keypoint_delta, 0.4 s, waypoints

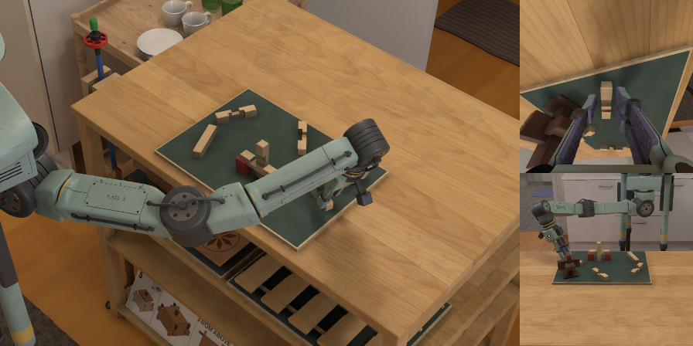R 164 1322 1291, -21 91 35, -86 0 -51, 31. Base. Camera 1380, 1 70 71, 100 -1 0

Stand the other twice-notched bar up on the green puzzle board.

R500518500501501500501501501 B500500500
